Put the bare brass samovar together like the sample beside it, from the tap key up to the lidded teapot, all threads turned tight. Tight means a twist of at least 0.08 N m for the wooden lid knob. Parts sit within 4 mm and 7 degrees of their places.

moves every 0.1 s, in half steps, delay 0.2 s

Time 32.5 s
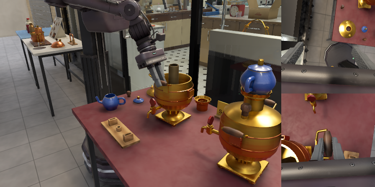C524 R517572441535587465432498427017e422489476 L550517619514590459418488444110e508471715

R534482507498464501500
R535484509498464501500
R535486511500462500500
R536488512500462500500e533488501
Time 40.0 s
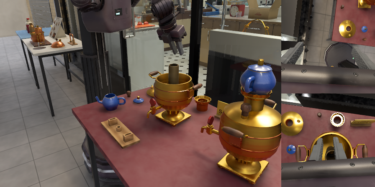C524 R538556493536588531570497428022e438480478 L550517619514590459418488444110e508471715

R458550587501494502500
R459556584501496502500e506514499
R460558581499496503500
R460558581499496503500
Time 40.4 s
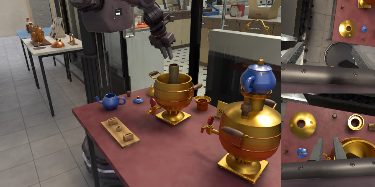C524 R529566513533589532572498431022e435484477 L550517619514590459418488444110e508471715

R459562580501496502500
R461564579501494502500
R462566576499494503500
R463568575
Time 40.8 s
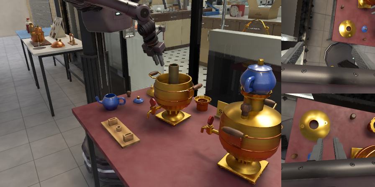C524 R521580531530590532574499433022e438488477 L550517619514590459418488444110e508471715

R465568575498496501500e552536510
R467570574498496501500e557540514
R472570569501496502500e558548522
R480560555
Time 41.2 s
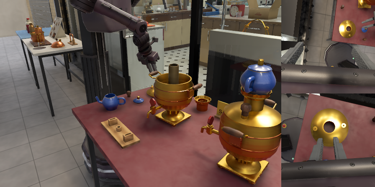C524 R513595548528590532577500436022e448496478 L550517619514590459418488444110e508471715

R490544537
R496528521
R498514510
R498504501
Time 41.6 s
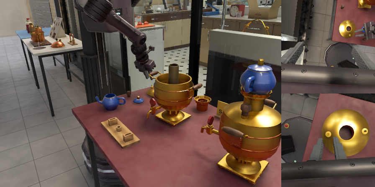C524 R509609560526591533578501437022e458505482 L550517619514590459418488444110e509471715

hold
R497500499
hold
hold
hold
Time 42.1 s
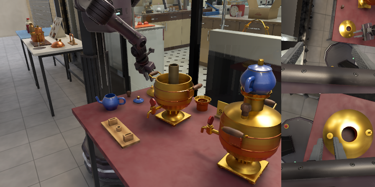C524 R509611562526591533578500437022e459507483 L550517619514590459418488444110e508471715

R499498498
hold
R499500498
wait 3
R500508500
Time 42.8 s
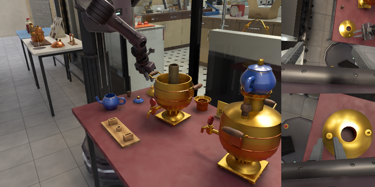C524 R509611561526591533578500437022e459507483 L550517619514590459418488444110e508471715

R504518500499500498500
R506520504
R505518506
R504524509
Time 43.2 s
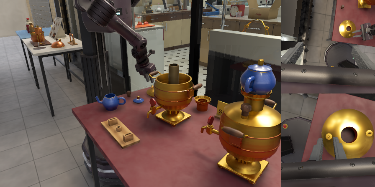C524 R510614562527591533578500437022e460508483 L550517619514590459418488444110e508471715

R507528510
R506524508
R504518505500500500478
R501510502
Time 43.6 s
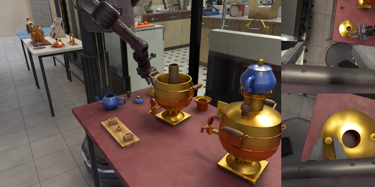C524 R512619564527591533578500437022e463512486 L550517619514590459418488444110e508471715

R499504503
hold
hold
hold
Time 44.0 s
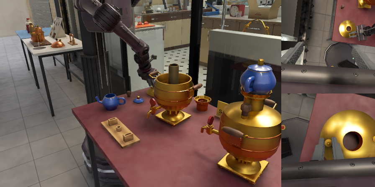C524 R512622564526591533578500437008e464514487 L550517619514590459418488444110e508471715

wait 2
R497486499
R499468498
R501438493
R503412488
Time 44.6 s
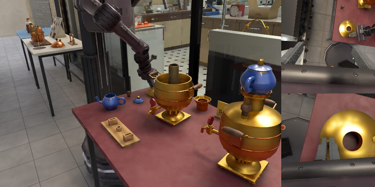C524 R512621564526591533578500437005e464514487 L550517619514590459418488444110e508471715

R506400480e478434479
R508400473e474430481
R509404465499502498500
R507406462499504498500
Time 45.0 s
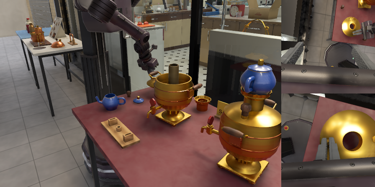C524 R513604562526591533578500437005e460503483 L550517619514590459418487444110e509471715

R505406458500504500500
R506408454500504500500
R506410449
R504414446500502500500
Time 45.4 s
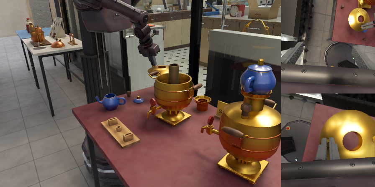C524 R515583553527591532576500435005e451490479 L550517619514590459418487444110e509471715

R504418439500504500500e446466498
R504422435499504498500e448468501
R503428429499504498500
R503434422
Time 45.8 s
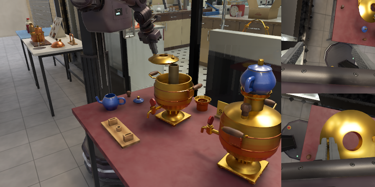C524 R517564541528591532575501433005e438482478 L550517619514590459418487444110e509471715

R502442416500502500500
R502454411498504501500
R504470406497504499500
R510484404499504498500
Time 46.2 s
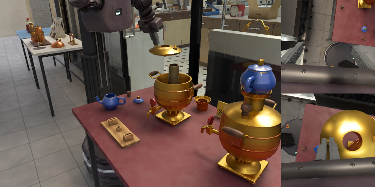C524 R517549524528591531573501432005e427479478 L550517619514590459418488444110e509471715

R512504405500504500500
R514520408498504501500
R516528432
R513528459e517500499
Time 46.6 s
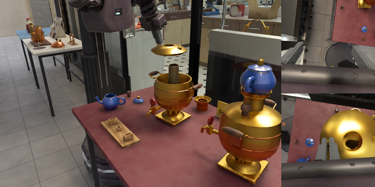C524 R520546503529591531571501430005e424480478 L550517619514590459418488444110e509471715

R507522482e511498500
R499512494
hold
R498498501
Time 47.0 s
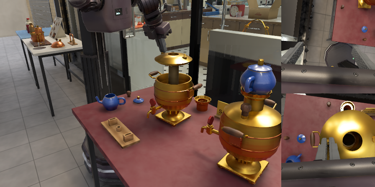C524 R523553491529591530570501429005e427480478 L550517619514590459418488444110e509471715

hold
R499498503499500498500
hold
hold
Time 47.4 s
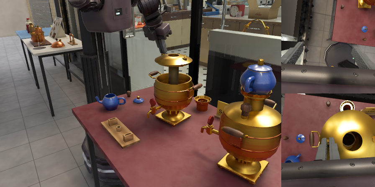C524 R523553491529591530570501429005e427481478 L550517619514590459418488444110e509471715

R498496501
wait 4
R501502502499502498500
R502508504498502496500
R501516502
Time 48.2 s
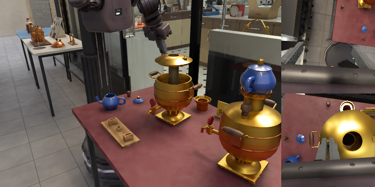C524 R523553491530591529570500429005e427481477 L550517619514590459418488444110e509471715

R498520501
R498528501
R498536501
R498538501
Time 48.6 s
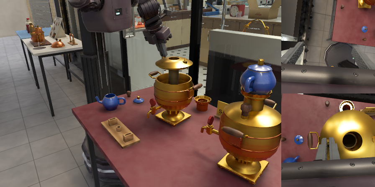C524 R523558492531591529570499428005e427482477 L550517619514590459418488444110e509471715

R498538501
R498538501
R498536501
R498530501
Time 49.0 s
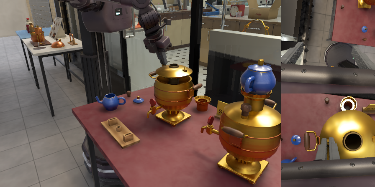C524 R523566492531591529570499428005e428485477 L550517619514590459418488444110e509471715

R498520501
R498510501
R498504501
hold
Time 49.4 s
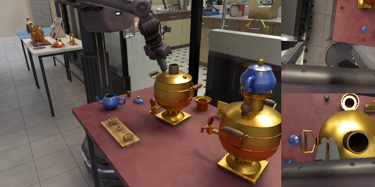C524 R523573492531591529570499428005e429487476 L550517619514590459418488444110e509471715

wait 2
R496498502500500500517
hold
R499496503
hold
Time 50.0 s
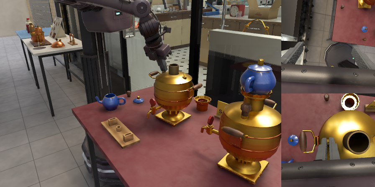C524 R523574492531591529570499428005e430488476 L550517619514590459418488444110e509471715

R498498501
hold
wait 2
R494484496
R489468494
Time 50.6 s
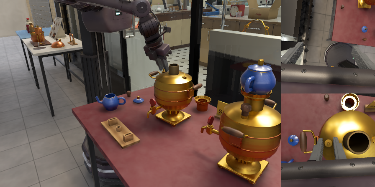C524 R523573492531591529570499428022e430488476 L550517619514590459418488444110e509471715

R489448496498502501500e488478503
R497438503497504503500
R526452530494510507500
R555480554493518510522
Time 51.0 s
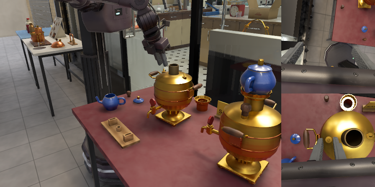C524 R522565490531591528569499427022e427485477 L550517619514590459418488444110e509471715

R570508563491520510500
R571528561491520510500
R565544557492520512500
R560552552492520512500
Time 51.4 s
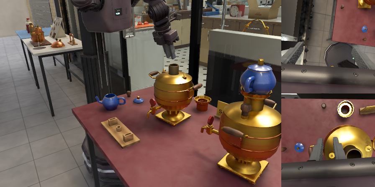C524 R532562500528594520560499420022e440481478 L550517619514590459418488444110e509471715

R556560547492520512500
R551568545494522511500e601524549
R546574541494522511500
R541578539494520511500
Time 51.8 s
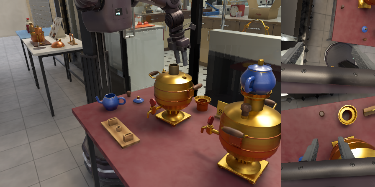C524 R548576513519598510545500411044e464483486 L550517619514590459418488444110e509471715

R536582537495520513500
R530586533495520513500
R525588531495520513500
R519588529497520512500
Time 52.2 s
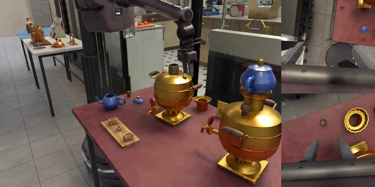C524 R558594522510599503530500405044e483492499 L550517619514590459418488444110e509471715

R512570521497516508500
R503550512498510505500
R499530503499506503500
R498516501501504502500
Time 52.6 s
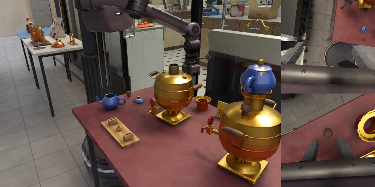C524 R562612528501600500517500402044e495506516 L550517619514590459418488444110e509471715

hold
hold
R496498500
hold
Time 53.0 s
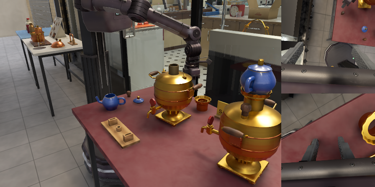C524 R562615528499600500515501401044e496510521 L550517619514590459418488444110e509471715

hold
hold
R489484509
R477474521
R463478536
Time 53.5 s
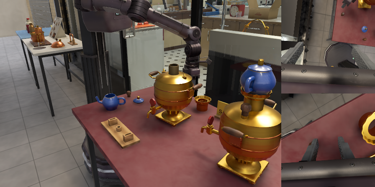C524 R562615528500600500515500401044e496510521 L550517619514590459418488444110e509471715

R453490547
R461506541
R475518527
R486518513500500500500
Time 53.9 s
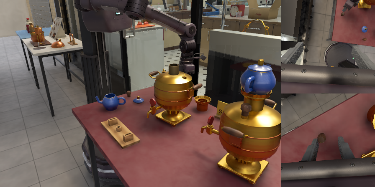C524 R556612534500600500515500401044e493506514 L550517619514590459418487444110e509471715

R494512505
hold
hold
hold
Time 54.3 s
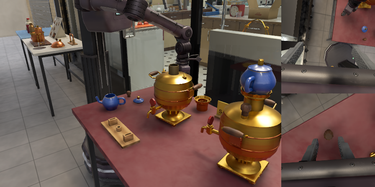C524 R552615539500600500515500401044e493509513 L550517619514590459418487444110e509471715

hold
hold
R497500497
hold
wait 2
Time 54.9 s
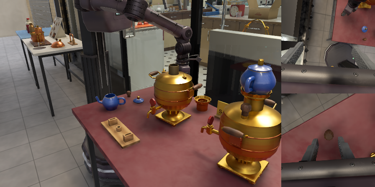C524 R552615539500600500515500401044e493509513 L550517619514590459418488444110e509471715

R496508500
R497516499
R497520499499500498500
R497522499
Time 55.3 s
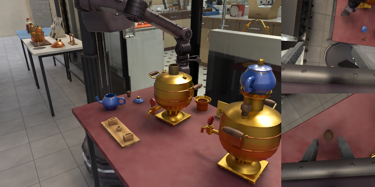C524 R552617539500600500515500401044e493509513 L550517619514590459418488444110e509471715

R497528499
R497532499
R497528499
R498518501500500500460
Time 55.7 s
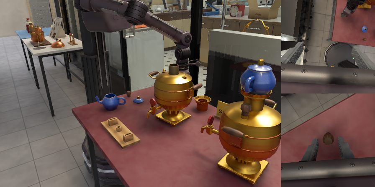C524 R552623539500600500515500401044e493513515 L550517619514590459418488444110e509471715

R497510499500500500460
R497506499500500500460
R497502499500500500460
hold
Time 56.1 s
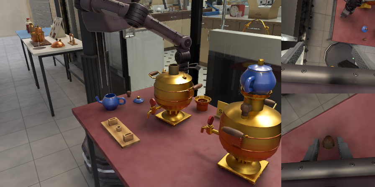C524 R552627539500600500515500401032e493516517 L550517619514590459418488444110e509471715

hold
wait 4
R496486500
R495466498
R490436491500496500500
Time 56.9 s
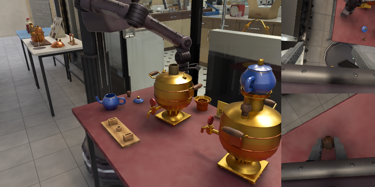C524 R552627539500600500515500401025e493516518 L550517619514590459418487444110e509471715

R482410484500490500500
R475400474500484500500
R469402465501482502500e470430452
R466406458501480502500e467430456
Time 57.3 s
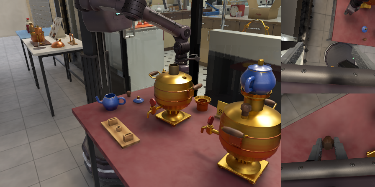C524 R549611536500600499520499402025e491507510 L550517619514590459418487444110e509471715

R466410454501478502500
R467412449500478500500
R464416444500480500500
R462420440501480502500
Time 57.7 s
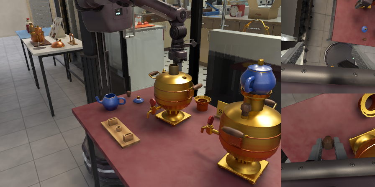C524 R543591527500600500536500407025e483492499 L550517619514590459418487444110e509472715

R463424436501478502500
R462430429500478500500
R458438425498480501500e445452480
R454450420499480503500e446450487
